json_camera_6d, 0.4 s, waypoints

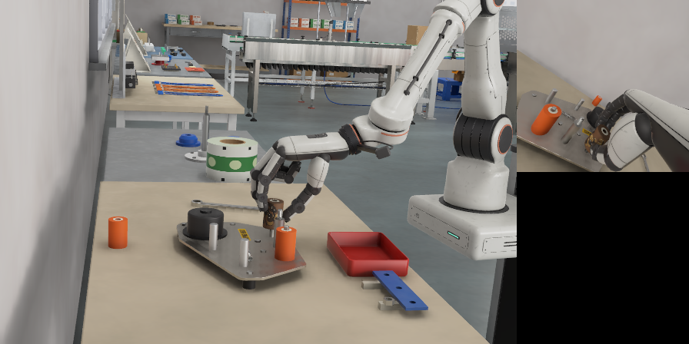R 33 69 1474, -45 88 18, -89 -42 -17, 32, tips 22 36 177, 34 90 178, 9 90 178, -14 57 86, -30 57 78. Base. Camera 1347, 6 -97 -23
{"arm": {"position": [0.033, 0.069, 1.474], "rotation": [0.075, 0.235, -0.969, -0.891, -0.420, -0.171], "gripper": 0.032, "thumb": [0.022, 0.036, 0.177], "index": [0.034, 0.090, 0.178], "middle": [0.009, 0.090, 0.178], "ring": [-0.014, 0.057, 0.086], "little": [-0.030, 0.057, 0.078]}, "base": [0.000, 0.000, 0.000]}

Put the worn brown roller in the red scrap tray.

{"arm": {"position": [0.037, 0.017, 1.461], "rotation": [0.076, 0.235, -0.969, -0.891, -0.420, -0.172], "gripper": 0.015, "thumb": [0.023, 0.050, 0.174], "index": [0.033, 0.085, 0.177], "middle": [0.009, 0.083, 0.176], "ring": [-0.015, 0.059, 0.080], "little": [-0.030, 0.059, 0.073]}, "base": [0.000, 0.000, 0.000]}
